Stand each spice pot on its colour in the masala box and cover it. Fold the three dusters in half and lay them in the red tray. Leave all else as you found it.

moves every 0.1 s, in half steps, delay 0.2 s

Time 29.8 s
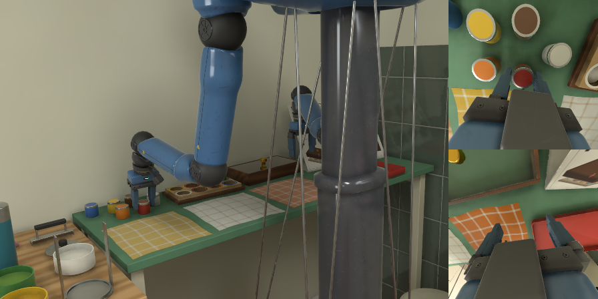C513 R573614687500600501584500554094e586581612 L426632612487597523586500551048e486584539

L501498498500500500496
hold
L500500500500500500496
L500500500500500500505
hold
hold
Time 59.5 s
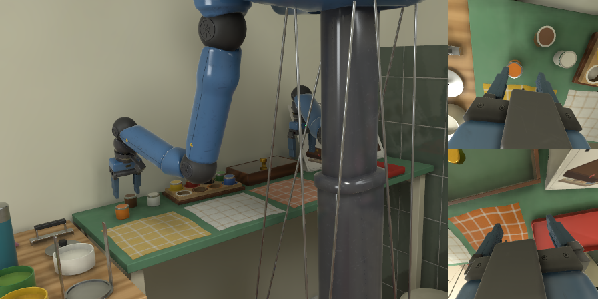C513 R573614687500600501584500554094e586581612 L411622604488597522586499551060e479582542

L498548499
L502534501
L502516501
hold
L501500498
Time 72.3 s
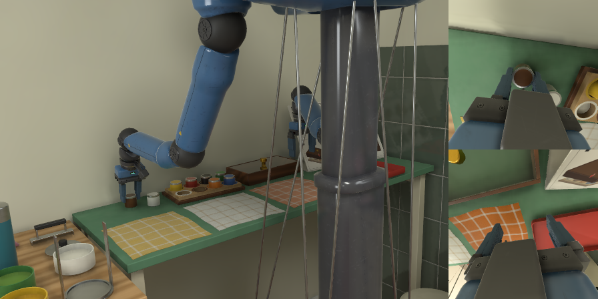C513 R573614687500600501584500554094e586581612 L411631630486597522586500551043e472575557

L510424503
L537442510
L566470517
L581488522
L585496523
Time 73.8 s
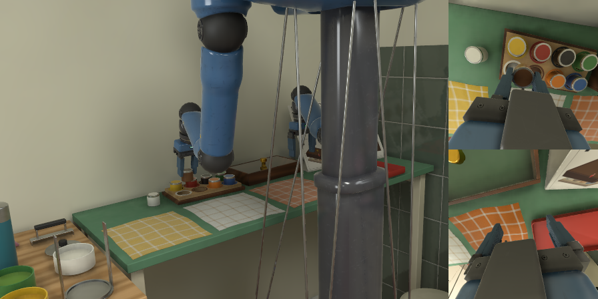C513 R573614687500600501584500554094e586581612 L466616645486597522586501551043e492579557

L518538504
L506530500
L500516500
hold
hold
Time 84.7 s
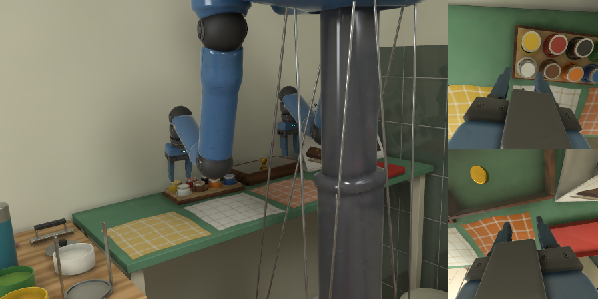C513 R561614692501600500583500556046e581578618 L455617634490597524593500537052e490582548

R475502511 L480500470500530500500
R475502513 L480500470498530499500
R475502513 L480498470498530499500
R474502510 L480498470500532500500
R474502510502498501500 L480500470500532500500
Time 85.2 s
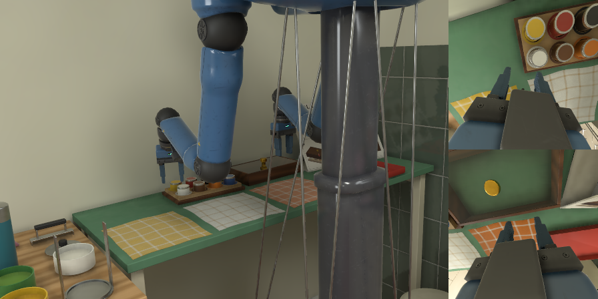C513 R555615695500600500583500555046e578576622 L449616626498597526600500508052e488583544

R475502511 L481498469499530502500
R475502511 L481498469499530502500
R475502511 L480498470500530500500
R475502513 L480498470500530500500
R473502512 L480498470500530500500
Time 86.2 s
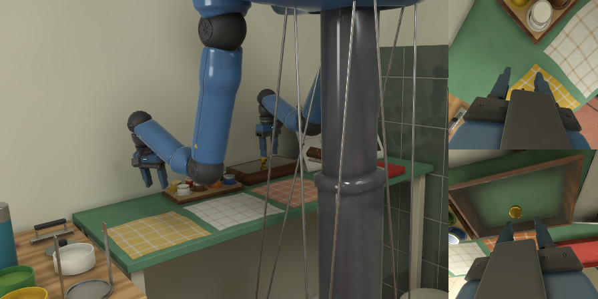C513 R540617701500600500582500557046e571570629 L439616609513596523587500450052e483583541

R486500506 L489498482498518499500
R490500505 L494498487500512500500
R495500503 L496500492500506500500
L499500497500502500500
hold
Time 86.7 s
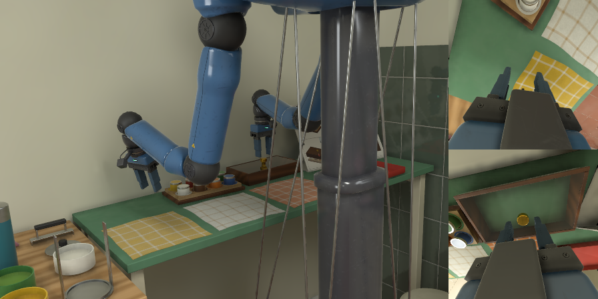C513 R536617703500600500582500557046e569568631 L435616604516597520577500436052e482582541

hold
R500508500
R500518500
R500530500
R500536500
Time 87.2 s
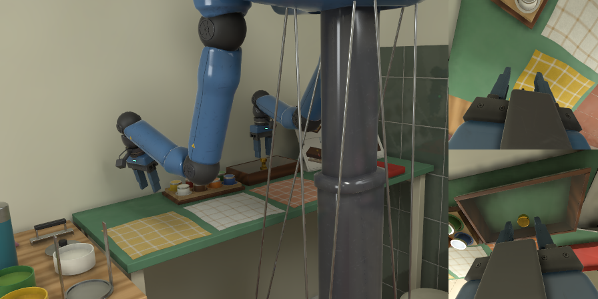C513 R536619703500600500582500557046e569568631 L435616604516597520577500436052e482582541

R500528500
R499516502
R499508502
hold
hold
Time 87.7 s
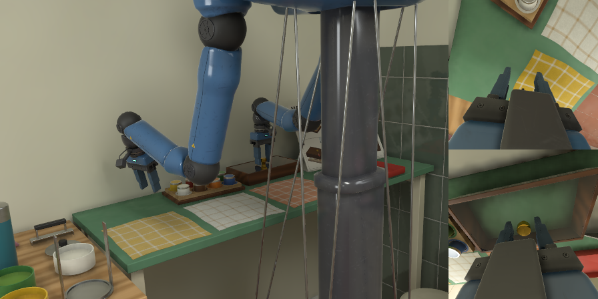C513 R536626704500600500582500557046e569568631 L435616604516597520577500436052e482582541

hold
R501498498500498500492
hold
hold
R500500500
R500500500500500500492
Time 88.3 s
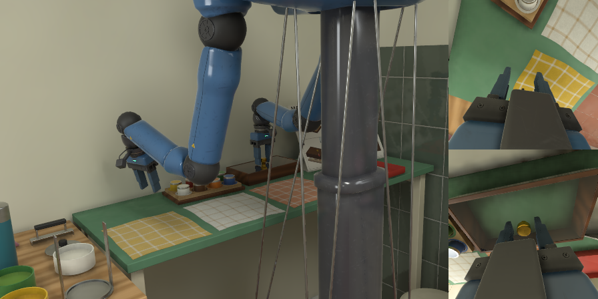C513 R536626704500600500582500557038e569569631 L435616604516597520577500436052e482582541

hold
R500500500500502500492
hold
R500498500500500500500
hold
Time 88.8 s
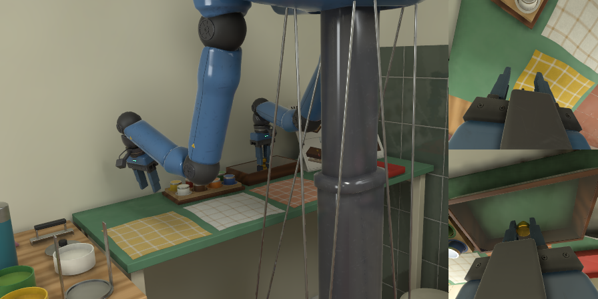C513 R536626704500600500582500557027e569568631 L435616604516597520577500436052e482582541

R500498500500500500492
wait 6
R500482500
R500466500
R500448500
R499434497
R494430494
R485440487
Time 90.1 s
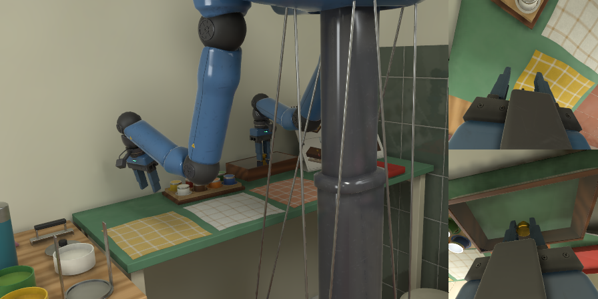C513 R536618704500600500582500557027e569568631 L435616604516597520577500436052e482582541

R470464476
R452484466500502500500
R446496459
R447498457500502500500
R447498457
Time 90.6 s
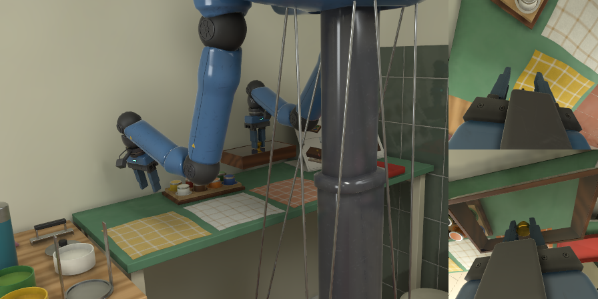C513 R528607698500600500583500556027e564568629 L435616604516597520577500436052e482582541

R447498457499502502500
R447498457499504502500
R448496460
R448496460500502500500
R446496459
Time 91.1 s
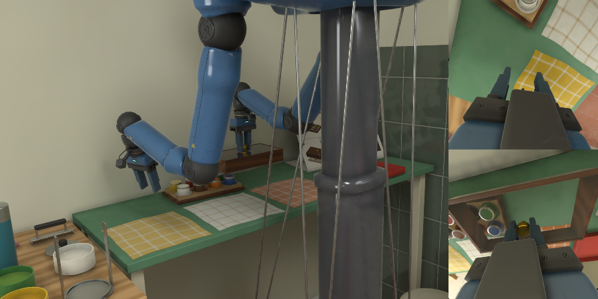C513 R513607686500600500584500554027e559569624 L435616604516597520577500436052e482582541

R446498459500502500500
R446496459
R448496458500502500500
R448498458
R448498458500502500500
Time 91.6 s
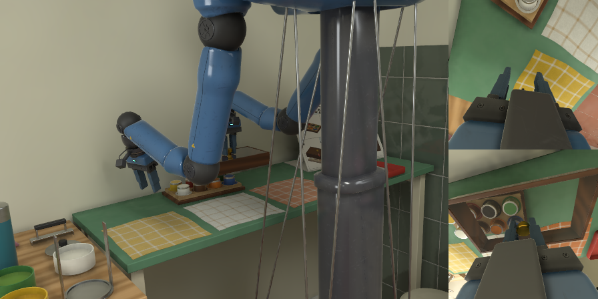C513 R498607675500600500585500552027e552568620 L435616604516597520577500436052e482582541

R446496459499502502500
R446496459499502502500
R448498460500502500500
R448500458500502500500
R452506461500502500500
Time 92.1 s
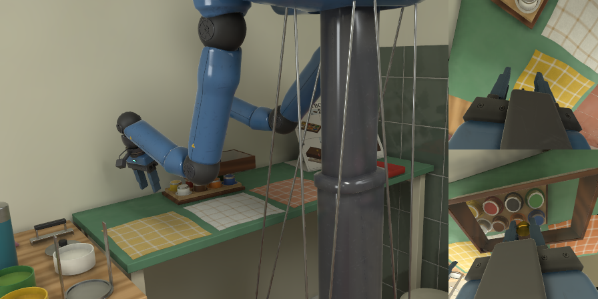C513 R483607664500600500586500550027e545565616 L435616604516597520577500436052e482582541

R470522476
R489536490
R498534499
R502524501
R502510501
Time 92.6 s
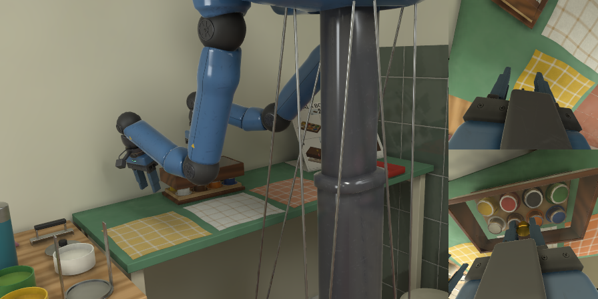C513 R474614657501600500587500549027e541564614 L435616604516597520577500436052e482582541

hold
hold
R501498498
R500502500
R502506501500502500500
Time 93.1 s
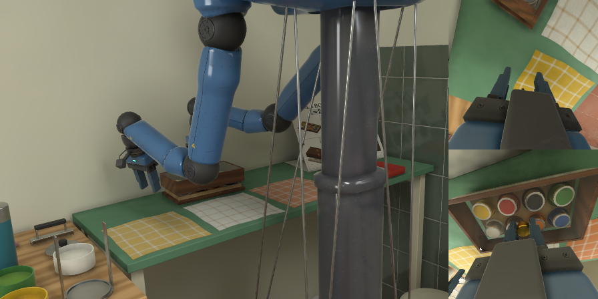C513 R475616657500600500587500549027e541564614 L435616604516597520577500436052e482582541

R502508501
R503510499
R501508498
R501508498
R500508500
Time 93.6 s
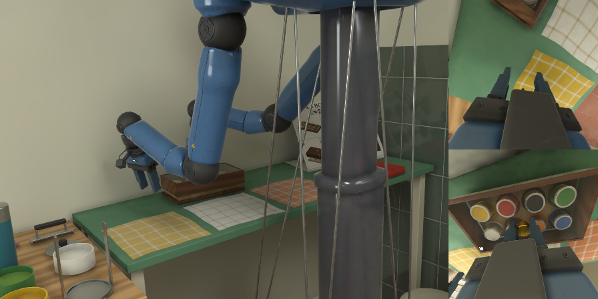C513 R475619657500600500587500549027e542564614 L435616604516597520577500436052e482582541

R500508500
R500506500
R501506498
R501504498
R501502498
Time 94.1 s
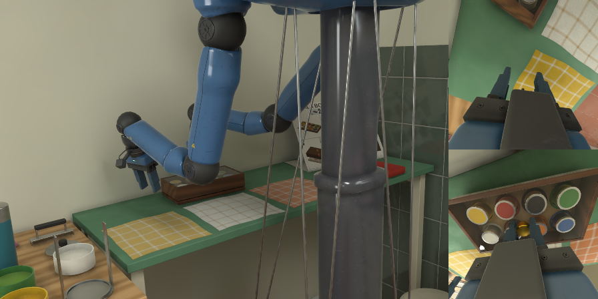C513 R475622657500600500587500549027e542564614 L435616604516597520577500436052e482582541

R500504500
R500506500
R500498500
hold
hold
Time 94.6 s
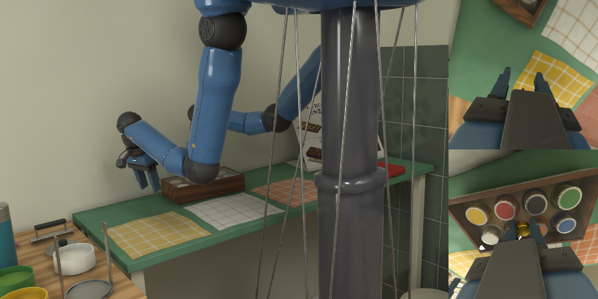C513 R475622657500600500587500549027e542564614 L435615604516597520577500436052e482582541

hold
hold
hold
R501500498500500500518
hold
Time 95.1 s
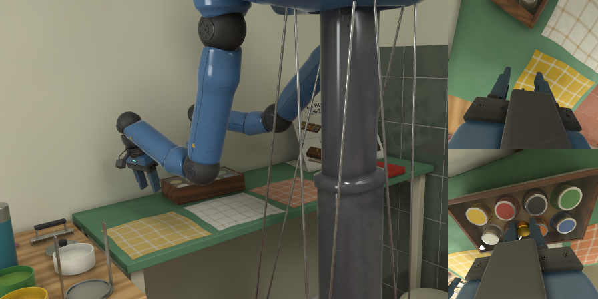C513 R475622657500600500587500549027e541564614 L435616604516597520577500436052e482582541

hold
hold
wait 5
R502498501
R502490501e502492501 L500490500e500490500
R500474500e502476501 L500474500e500474500
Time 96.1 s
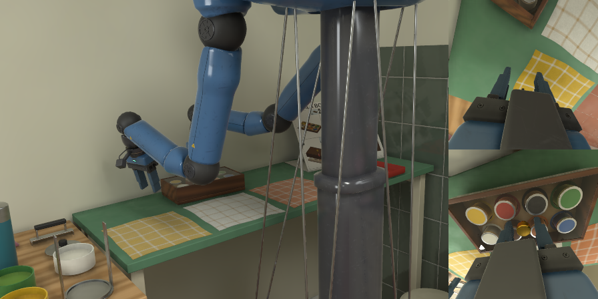C513 R475622657500600500587500549045e542564614 L435616604516597520577500436052e482582541

R500460500e500462500 L500460500e500462500
R500454500e500458500 L501454498e500458500
R501458498e500460500 L501458498e500458500
R501470498e502466501 L502470501e503466499
R500488500
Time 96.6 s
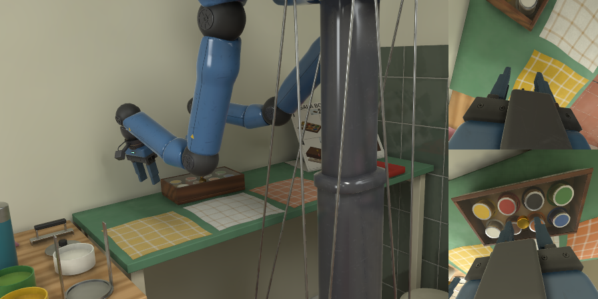C513 R475613657500600500587500549045e542555614 L435606604516597520577500436052e481573541

hold
hold
L498498499
hold
R503498499499498502500 L503498499500500500496
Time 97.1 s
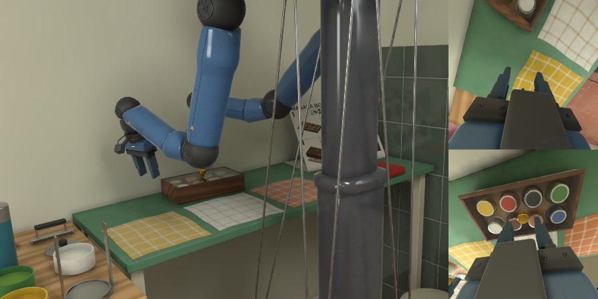C513 R475611657500600500587500549045e542553614 L435604604516597520577500436052e482571541

R508500494499492502500 L507500498499502502500
R514502488500484500500 L514504496499504502496
R523504482500476500500 L520508496497506503500
R528504480500470500500 L525508495497506503497
R530506478500468500500 L527508494497506503500
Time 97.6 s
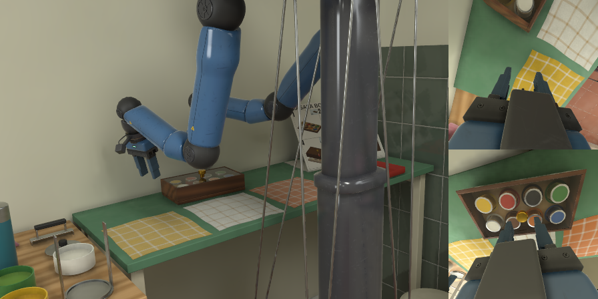C513 R477611656500600500583500556045e545556612 L437605604516597519575501434048e483572540

R531506476500468500500 L528510492496508505500
R531506476500468500500 L528510492496508505500
R530506478500468500500 L527510494497508503500
R530506478501468498500 L527510496497506503500
R528506478501468498500 L527510494496506505500
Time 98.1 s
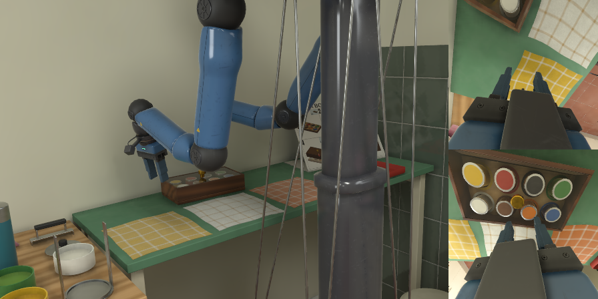C513 R485613650499600500562501578045e553563606 L444608602513598515571501429048e489573537

R528508478500468500500 L527510494496508505500
R530508478500468500500 L527512494497508503500
R530510478500468500500 L527512494497508503500
R530510478500468500500 L527512494497508503500
R531510476500468500500 L525514493497506503500
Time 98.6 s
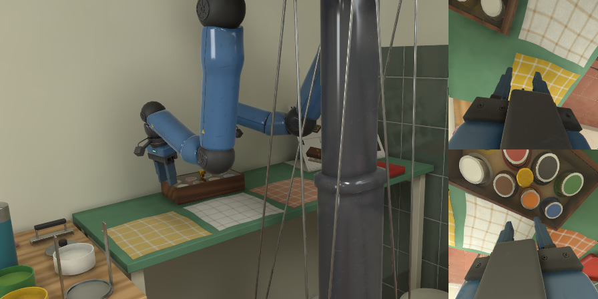C513 R493615644500600500535500594045e561567601 L452611601510599511566501425045e493574533

R531512476500466500500 L527516494496506505500
R534518473500466500500 L533522494496508505500
R540522469500468500500 L539526491497508503500
R545524466500468500500 L540528492497508503500
R547526467500468500500 L540530492497508503500
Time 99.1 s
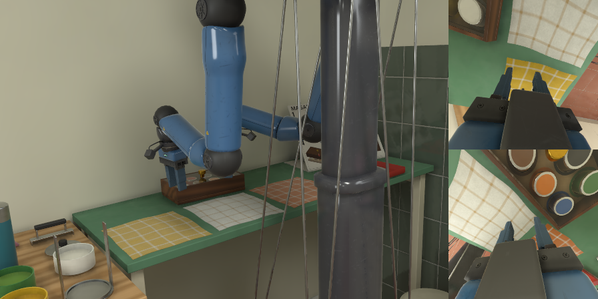C513 R502619637499600500504500600045e571572594 L460616599506600506560501420045e498574528

R545528466500468500500 L540534492497506503500
R544530468500468500500 L540536492496506505500
R544530468500468500500 L539536491496508505500
R542530467500468500500 L539536491497508503500
R539528471500472500500 L536532493497506503500
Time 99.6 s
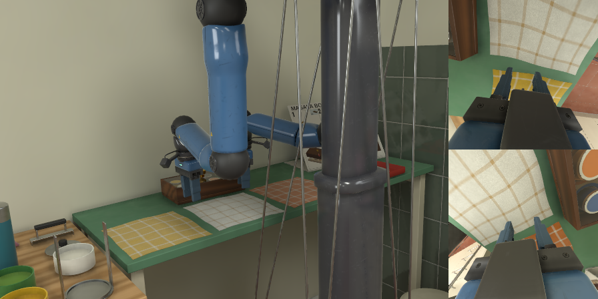C513 R515627628499600500473500596045e585574586 L471625597502600503554501416045e501575522

R533524475500476500500 L530526493499506504500
R525516481500482500500 L522520497499504502500
R517512487500488500500 L516514497
hold
hold
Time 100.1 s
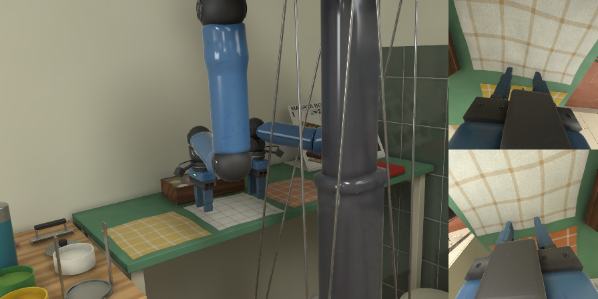C513 R523633621499600500452499588045e594575580 L479633595500600500550501413045e502574518

hold
hold
R500504500 L500504500
R502510501 L500510500500502500500
R502516501501500498500 L500518500
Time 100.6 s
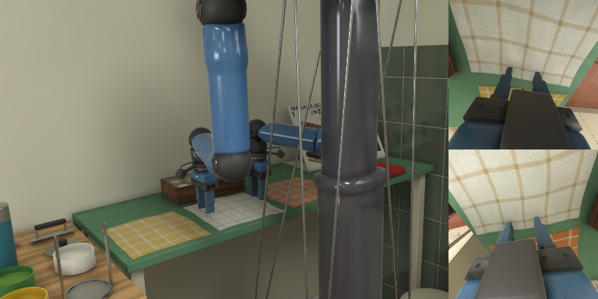C513 R524634620499600500451500587045e594575580 L480633595500600500550500413045e502574518

R503520499 L499520502
R500516500 L499516502
R500510500 L502510501
hold
hold
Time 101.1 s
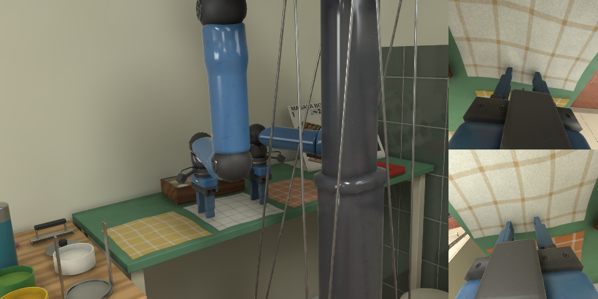C513 R524638620500600500451500587045e593575581 L480638595500600500549500413045e502574519

L500502500498500499500
hold
hold
hold
R500502500
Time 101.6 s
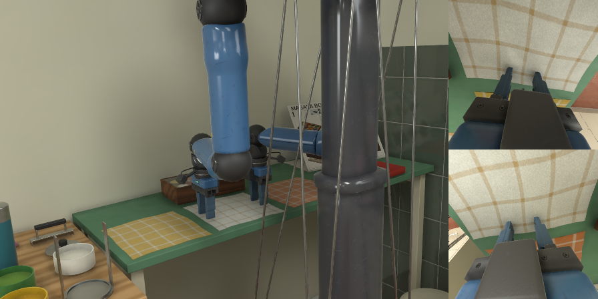C513 R524638620500600500451500587045e593575581 L480638595500600500549500413045e502574519

R500504500 L500502500
L500504500
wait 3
L500504500500500500500
hold
hold
R500506500500500500495 L500504500500500500496
hold
R500504500
hold
L500506500500500500497
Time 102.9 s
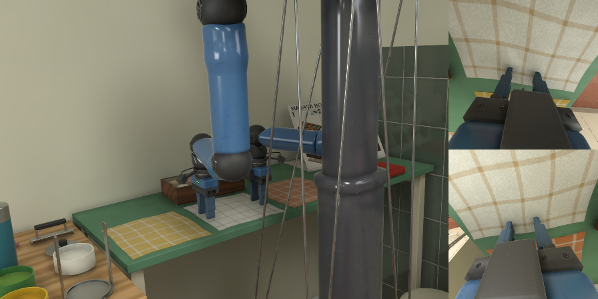C513 R524638620500600500451500587041e593575581 L480638595499600500549500413045e502574519

hold
R500504500500500500494 L498504499500500500496
hold
R499506502 L500504500501500498497
hold
